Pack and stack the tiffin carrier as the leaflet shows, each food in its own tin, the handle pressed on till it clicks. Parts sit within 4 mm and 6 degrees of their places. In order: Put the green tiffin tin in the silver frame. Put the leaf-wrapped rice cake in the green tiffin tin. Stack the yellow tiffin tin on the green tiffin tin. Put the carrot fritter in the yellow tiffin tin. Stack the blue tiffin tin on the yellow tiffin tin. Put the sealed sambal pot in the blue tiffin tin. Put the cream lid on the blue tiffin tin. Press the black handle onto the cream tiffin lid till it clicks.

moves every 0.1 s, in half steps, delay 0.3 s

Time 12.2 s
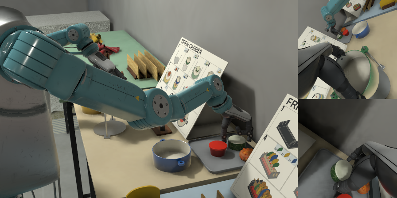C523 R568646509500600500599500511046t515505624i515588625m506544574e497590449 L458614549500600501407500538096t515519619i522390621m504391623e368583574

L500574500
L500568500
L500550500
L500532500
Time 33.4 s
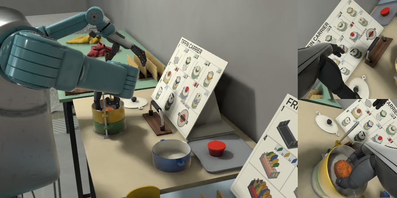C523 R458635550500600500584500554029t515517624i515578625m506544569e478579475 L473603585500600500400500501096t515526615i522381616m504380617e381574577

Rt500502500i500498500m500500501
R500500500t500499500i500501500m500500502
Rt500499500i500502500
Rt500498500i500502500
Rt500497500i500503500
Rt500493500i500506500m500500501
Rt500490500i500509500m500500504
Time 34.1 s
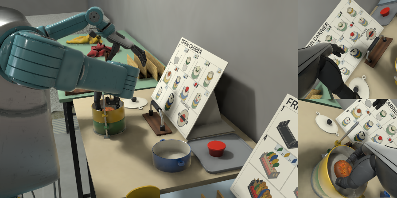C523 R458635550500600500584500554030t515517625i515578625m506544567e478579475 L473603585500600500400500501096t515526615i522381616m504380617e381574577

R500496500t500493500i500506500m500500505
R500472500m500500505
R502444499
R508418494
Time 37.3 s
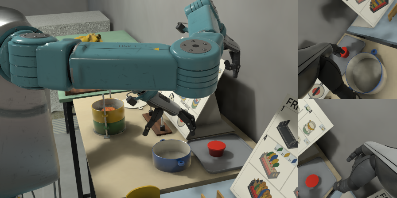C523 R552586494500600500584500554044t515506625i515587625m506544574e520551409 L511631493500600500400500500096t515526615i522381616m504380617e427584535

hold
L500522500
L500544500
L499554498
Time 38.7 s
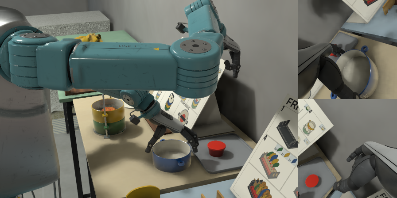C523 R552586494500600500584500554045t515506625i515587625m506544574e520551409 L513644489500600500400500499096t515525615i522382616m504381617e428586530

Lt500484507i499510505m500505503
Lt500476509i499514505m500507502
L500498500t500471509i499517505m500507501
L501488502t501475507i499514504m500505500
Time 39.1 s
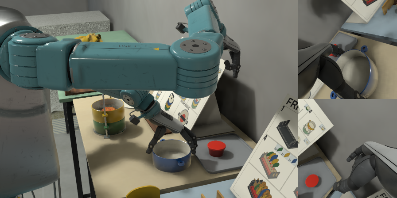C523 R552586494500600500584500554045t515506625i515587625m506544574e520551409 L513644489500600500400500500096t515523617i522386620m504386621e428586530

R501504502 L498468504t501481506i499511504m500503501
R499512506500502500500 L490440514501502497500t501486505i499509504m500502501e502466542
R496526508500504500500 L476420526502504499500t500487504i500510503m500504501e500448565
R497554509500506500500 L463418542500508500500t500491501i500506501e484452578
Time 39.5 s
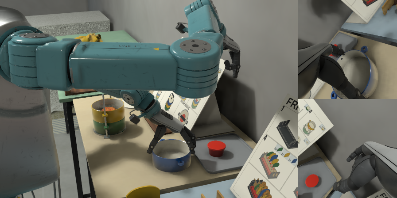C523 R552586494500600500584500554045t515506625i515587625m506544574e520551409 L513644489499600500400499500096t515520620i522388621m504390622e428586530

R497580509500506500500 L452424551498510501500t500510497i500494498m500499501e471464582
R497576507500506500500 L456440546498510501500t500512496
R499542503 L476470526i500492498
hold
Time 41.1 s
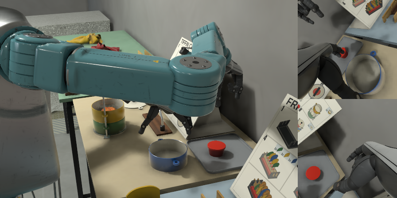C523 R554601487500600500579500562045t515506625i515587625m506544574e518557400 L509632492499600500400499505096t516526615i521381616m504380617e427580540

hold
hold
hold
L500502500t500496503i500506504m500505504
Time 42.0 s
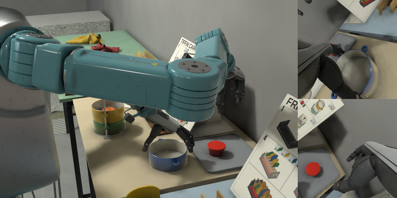C523 R555603484500600500576500565045t515506625i515587625m506544574e518558397 L510644490500600500400500505096t515523617i521385619m504384620e427584535

Lt500489504i500511504m500506502
Lt500483506i500514505m500506501
hold
L498498501t500485504i499513504m500506501
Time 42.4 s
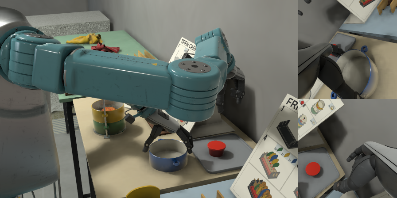C523 R555603484500600500576500565045t515506625i515587625m506544574e518558397 L510644490500600500400500505096t515524617i521386619m504387622e427584534

L498486501t501485504i499513504
L498468504m500507502
L491440511500502500500t499488503i499515505
L481420525500504500500
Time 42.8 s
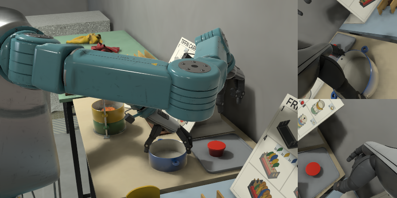C523 R555603484500600500576500565045t515506625i515587625m506544574e518558397 L510644490500600500400500505096t515519619i521389621m504390623e427584535

L466414539500506500500
L457420550500508500500e471460575
L448428559500510500500t497488503i499516505m501508501
L445432561501510502500
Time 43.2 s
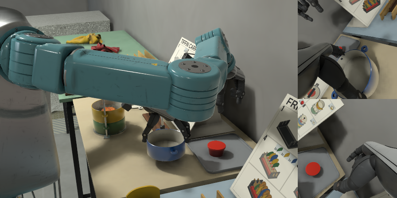C523 R555603484500600500576500565045t515506625i515587625m506544574e518558397 L508633493500600500400500506096t517518620i521388621m504390623e427580541

L441438566501512502500
L442442568498512501500
L438446570498512501500
L437448571501512502500e431464558
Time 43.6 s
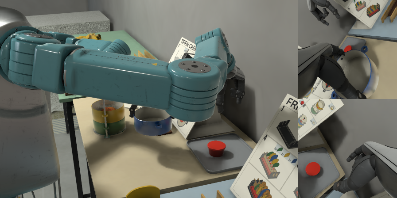C523 R555603484500600500576500565045t515506625i515587625m506544574e518558397 L498617505501600500401501513096t516518620i521388621m504390623e419573556

L437448571501512502500e426462554
L437450571498512501500e421466548
L435454572498512501500e417470541
L435458575501512502500
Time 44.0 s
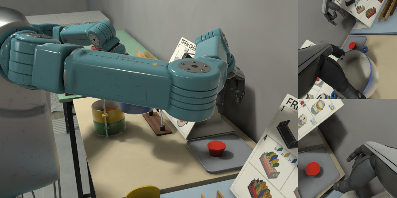C523 R555603484500600500576500565045t515506625i515587625m506544574e518558397 L485606519501600500402501521096t515518620i521388621m504390623e405567570

L435464575501512502500t499489503
L435472575500512500500
L443490567498510501500
L455508552498508501500
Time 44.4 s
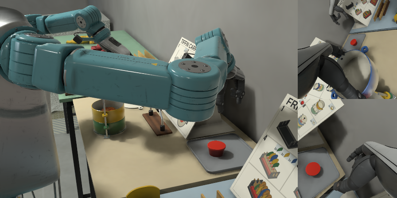C523 R555603484500600500576500565045t515506625i515587625m506544574e518558397 L473597532501600500404501528096t515518620i521388621m504390623e387561579

L472518531501506502500
L487518513
L496512505
L499506503
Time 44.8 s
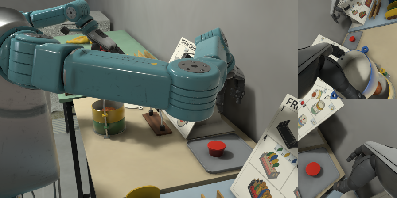C523 R555603484500600500576500565045t515506625i515587625m506544574e518558397 L459594548501600499407501537096t515519620i521389621m504390623e371559582

hold
hold
hold
R494510513500506500500 L501524497498500501500
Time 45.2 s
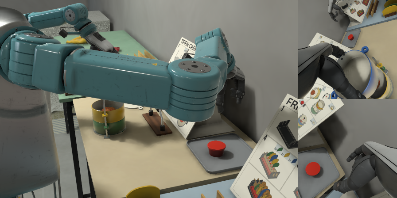C523 R555603484500600500576500565045t515506625i515587625m506544574e518558397 L458597550500600500407500538096t515519620i521389621m504390623e369560582

R489526527500512500500 L502548496497500502500t499490502
R487554535500516500500 L502556499
R486576536500518500500 L503546501
R484588534500520500500e498536544 L500534500
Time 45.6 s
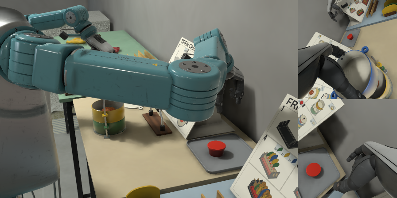C523 R554605486500600500578500563045t515506625i515587625m506544574e518558398 L458600549499600500407500538096t515519620i521389621m504390623e369561582

R484590534500518500500 L499528498
R487590531500516500500 L500534500i498517505e499506498
R489592527500514500500 L500540500
R492582517 L500534500
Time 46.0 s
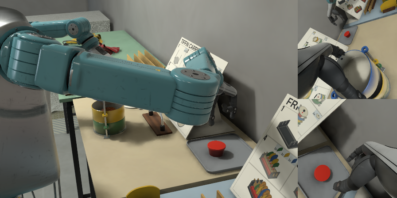C523 R551621493500600500585500552045t515506625i515587625m506544574e518565407 L458610549499600499407500538096t516518620i521388621m504390623e368565581

R494570509502504499500 L500526500
R498556504 L499514498
R500546500
R500526500 L500500500
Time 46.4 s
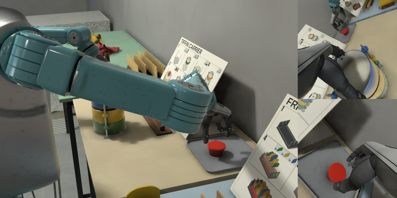C523 R549639498499600500589501545045t515506625i515587625m506544574e516574416 L458617549499600499407500538096t516518620i521388621m504390623e368568580

hold
hold
hold
R500502500t500504500i500494500 Lt499496501i499509503m501504501
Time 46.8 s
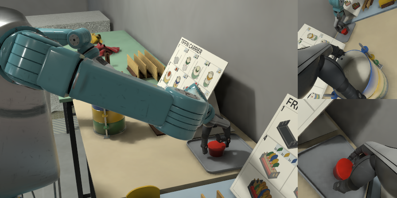C523 R549647499500600500590500544045t515506625i515587625m506544574e514579418 L458618549499600499407500538096t516518620i521388621m504390623e368568580

Rt500510500i500489500 Lt499500500i500500501m500500501
Rt500510500i500489500 L500498500t500501499i500499499m500499499
Rt500509500i500495500 Lt500501499i500499499m500498499
Rt500497500i500499500 Lt500502499i500500499m500498498
Rt500502500i501495500m500500499 Lt499502499i500497498m500497498
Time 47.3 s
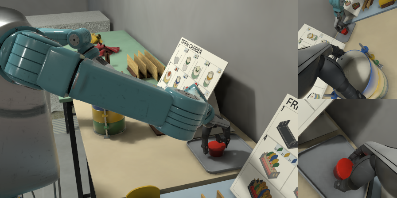C523 R549647499500600500590500544039t515509625i515582625m506544574e514579418 L458618549499600499407500538096t516519619i521387621m504390623e368568580

Rt500507499i501489499m500500497 Lt500504498i500497498m500499500
Rt500512498i501487498 L499484503t500499500i500508503m500508504
Rm500500497 L502462506t500499500m500512504
R500486500t501514498i501486497m500500497 L509464525500492500500t500499500m500512503
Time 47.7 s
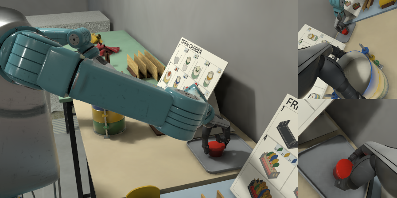C523 R549647499500600500590500544033t515512625i515577626m506544574e514579418 L458618549499600499407500538096t515522618i521386621m504387621e368568580

R500468500m500500497e509480496 L517486551500482500500m500511501
R498438504m500500497e513468494 L524508575500474500500m500512500
R492414506m500500497e514462493 L529526587500472500500m500512500
R476402514500498500500e513462498 L529536591502470499500i500496499m500512500
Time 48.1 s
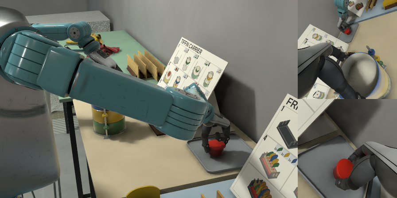C523 R549646499500600500590500544031t515514624i515575625m506544570e514578418 L459613551499600499407500536096t515522618i521397625m504397625e368566581

R461404521498496501500m500500497e512464507 L529540591503470501500t500499501i500499500m501500500
R442418532498494501500e507472522 L529542591502470499500t500494503i500503501m500499500
R425438543500494500500m500500497e504482536 L528544589502470499500t500497502i500503500m500504500
R412458549500492500500 L528546589502470499500t500493504i500508500m500505500
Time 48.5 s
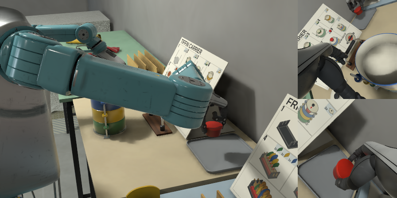C523 R545628501500600500589500545030t515514624i515575625m506544566e517571416 L465618571499600499401499514096t516522617i521397625m504413625e370567580

R407472552498492501500 L530546588502470499500t500490505i500508499m500505500
R406478553498492501500 L530546588502470499500t500489505i500506499m500504500
R406482553500492500500 L529544587504470499500t500489503i500508499
R404482554500490500500e482498567 L524538573504474499500t500490501i500511500
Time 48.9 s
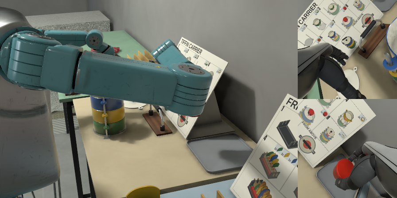C523 R529615510500600500587500550030t515514624i515575625m506544563e518567423 L472627590499600499400499492092t515517621i521404627m504415625e376570579

R403482553500490500500e478494572 L519528554502482499500t500489500
R405482552500492500500e472496574 L511516534502490499500t500490500i500505500
R405482552499492503500e466498575 Lt500489500
R406480553501492502500e462494576 Lt500496500i500501500
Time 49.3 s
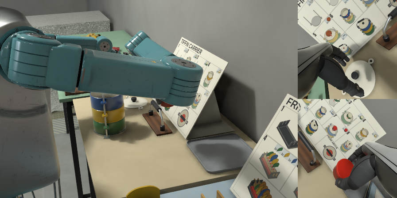C523 R509611521500600500583500555030t515514624i515575625m506544563e515568436 L477636606499600499404499473071t515503625i521415625m504418625e387574575

R406482553500492500500 Lt500496500i500504500m500502500
R405482552500490500500 Li500501500m500501500
R405482552500490500500 Lt500496500i500499500
R406480553500492500500e441478570 Lt500496500m500499500
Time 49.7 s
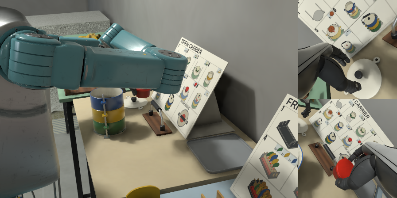C523 R489608532500600500580500560030t515514624i515575625m506544563e508567452 L478637609500600500405500470059t516493625i521418625m504418625e391574574

R406482553500492500500e443452569 Lt500498500i500501500m500501500
R419484544501492502500e453448553 Li501500500m500499500
R439488531501494502500e461464538 Lt500499500i501500500
R466492518 Li500499500m500499500
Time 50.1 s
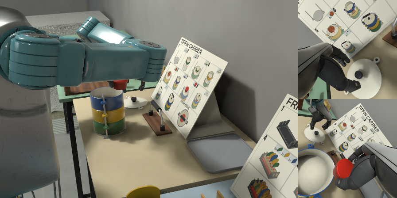C523 R471604542500600500576500564030t515514624i515575625m506544563e497565468 L478637609500600500405500470056t516490625i521419625m504419625e391574574

R487498506
hold
hold
R501518502 L500508500t500496500i500504500m500505500
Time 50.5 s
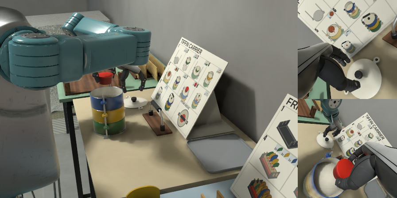C523 R458602550500600500574500567030t515514624i515575625m506544563e488557477 L478637609500600500405500470055t516489625i521419625m504418625e391574574

R499540503 L500518500t500490500i500510500m500510500
R499560503502500499500 L502528499t500498500i500502500m500501500
R501570502 L502530499t500493499i500504499m500502499
R500566500 L500532500t499498500i500504500m500504500
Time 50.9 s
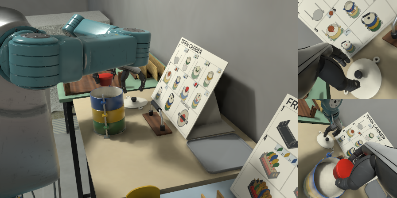C523 R458604550500600500574500567030t515514624i515575625m506544563e488558477 L478638609500600500405500470051t516487625i521421626m504421625e391575574

R500554500 L500528500t500496500i500505500m500505500
R500536500e492530496 L502524499t500496500m500504500
R500522500e494526494 L500520500t500496500i500502500m500501500
R500512500e496516498 L500512500t500491498i500505499m500502499
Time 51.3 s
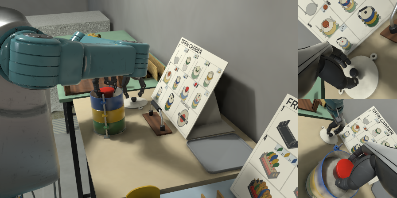C523 R458618550500600501574500567030t515514624i515575625m506544563e486565476 L478644609500600500405500470039t515480624i521427625m504426625e393577572

R500504500 Lt500499500i500501500m500501500
Li500499500
hold
Rt500510499i502490499m500501500 Lt500499500i500502500m500502500
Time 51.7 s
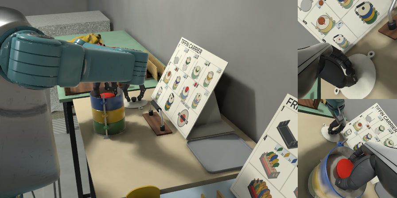C523 R458622550500600501574499567030t515514624i515575625m506544563e485570475 L478648609500600500405500470029t515474624i521431625m504429625e395579570

Rt500503500i501496500 Lt500496500i500504500m500504500
R500498500t500499500i500501500m500499500 L500502500t500495500i500504500m500504500
Rt500499500i499501500m500499500 Li500504500m500504500
Rt500498500i499502500 L500502500t500496500i500504500m500504500
Rt500498500i500502500 Lt500496500i500504500m500504500
